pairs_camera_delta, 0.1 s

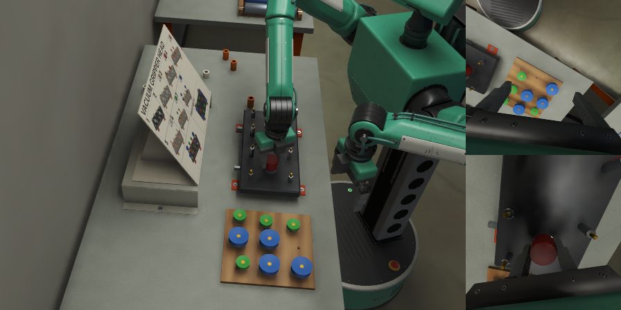R 117 21 1485, -5 69 72, 93 -23 29, 41. L 274 79 1174, -5 69 72, 28 70 -65, 110. Base. Camera 1151, 5 -69 -72

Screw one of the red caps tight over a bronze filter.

R: position x=+0 y=+0 z=+0 rotation rx=+0.1 ry=-0.1 rz=+0.0 grip=+12 | L: position x=+0 y=+0 z=+0 rotation rx=-0.1 ry=+0.0 rz=+0.0 | base forward=+0 left=+0 turn_left=+0.0
